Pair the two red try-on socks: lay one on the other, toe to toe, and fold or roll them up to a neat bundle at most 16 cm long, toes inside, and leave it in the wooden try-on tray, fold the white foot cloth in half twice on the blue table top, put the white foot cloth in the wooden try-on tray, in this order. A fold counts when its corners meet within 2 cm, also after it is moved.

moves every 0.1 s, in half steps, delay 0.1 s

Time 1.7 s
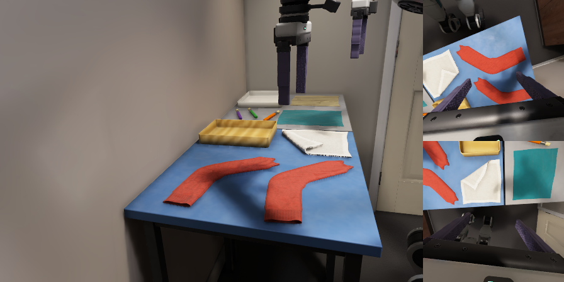C520 R622529518500600500553500585128e689474549 L546542436500600500447500415128e575487368

hold
E490499
E468497
E444495
E435494
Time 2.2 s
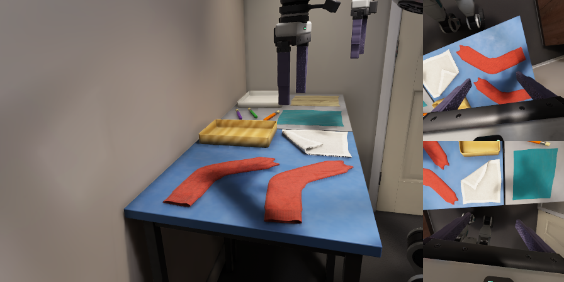C520 R622529517500600500553500585128e689474549 L546542436500600500447500415128e575487368

E448495
hold
hold
hold
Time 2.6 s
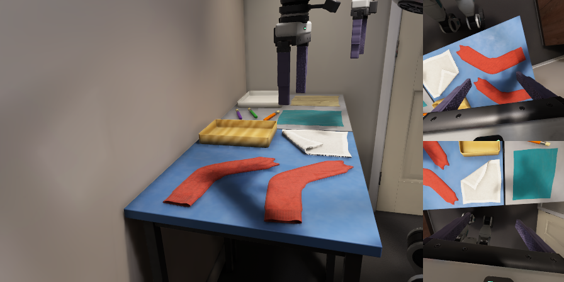C520 R622529517500600500553500585128e689474549 L546542436500600500447500415128e575487368

hold
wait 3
B500500505
B500500516
B500500530
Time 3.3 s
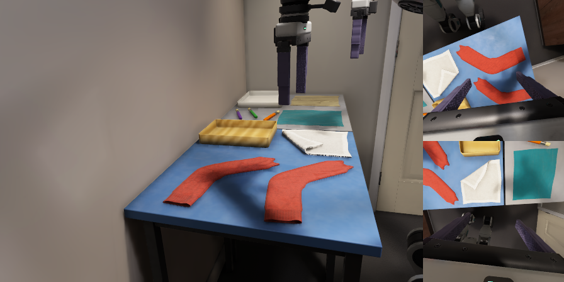C520 R621529517500600500552500586128e687474549 L546542434500600500448500414128e576487365

B500500544
R498500497 L500500496 B500500556
B500500564
B500500570
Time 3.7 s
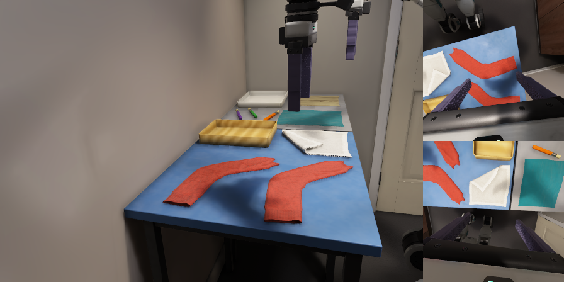C520 R609529506500600500539500592128e668474547 L546542414500600500461500408128e588487348

B500500573
B500500573
B500500569
B500500563
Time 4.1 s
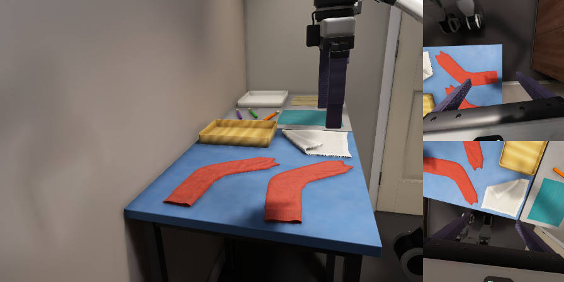C520 R594529487500600500518500598128e642474540 L553542383500600500482500402128e608487328

B500500554
B500500543
B500500529
R500500502 L500500502 B500500515
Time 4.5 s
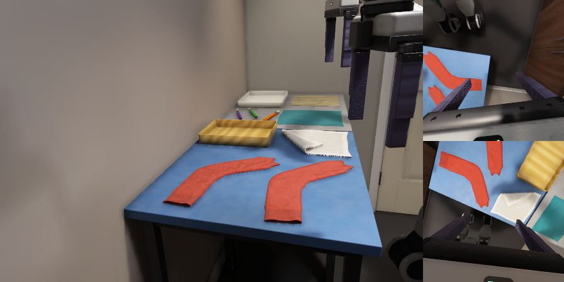C520 R586529472500600500503500600128e628474533 L562542363500600500497500400128e622487319

R500500504 L498500504 B505500504
B517500500
B533500499
B546500500
